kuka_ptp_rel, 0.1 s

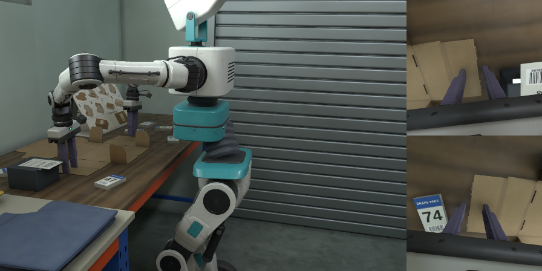R joints 98 56 -119 96 -82 64 -142, 466 -299 25, -1 11 -99, 2 99 11, 40. L joints 97 48 -118 95 -81 64 -138, 477 248 25, -1 -11 -99, 2 99 -11, 40. Torso joints 332. Base. Camera -255 1376 483, 20 -95 -25, -98 -21 3

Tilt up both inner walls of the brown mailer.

R: PTP_REL {A1 -0.69, A2 -0.47, A3 -0.17, A4 -0.53, A5 -0.19, A6 -0.66, A7 0.00}
L: PTP_REL {A1 -1.23, A2 -0.11, A3 0.60, A4 -0.74, A5 -0.49, A6 -0.19, A7 -0.33}
SET_torso({t1 2.8})
